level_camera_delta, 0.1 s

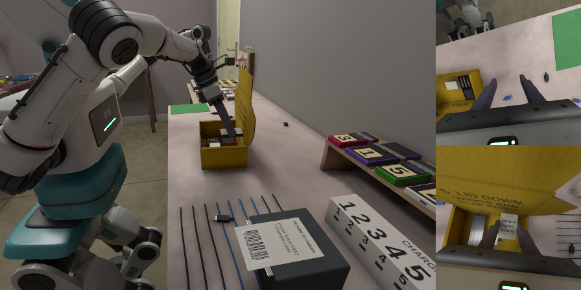R 39 291 682, 41 91 3, 9 -1 -100, 48. L -65 266 983, 0 100 0, -9 0 100, 65. Camera 405, -1 46 89, 100 1 0

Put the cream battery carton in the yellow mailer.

R501507499501500500497 L500500500
